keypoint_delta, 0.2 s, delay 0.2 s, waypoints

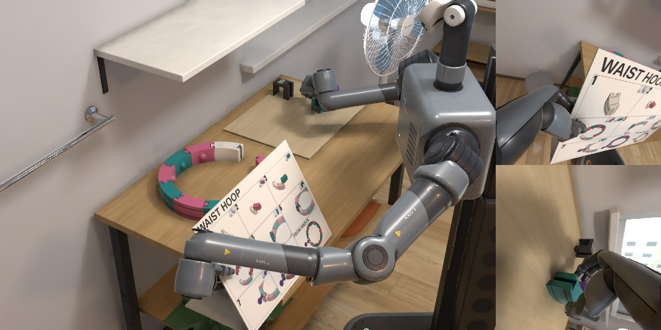R 229 1142 2077, 46 70 55, -77 0 64, 50, tips 17 14 124, 27 80 125, 6 80 125, -16 80 121. L -71 1057 1109, 67 50 55, 74 -51 -44, 0, tips 17 -39 124, 24 -52 126, 6 -53 124, -13 -54 121. Camera 1205, -1 57 82, 100 2 0

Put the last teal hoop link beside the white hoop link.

R501515500499501500498501499t500500500i500500500m500500500r500500500 L500499501500500500500500500t507468484i498520491m500508496r499503499
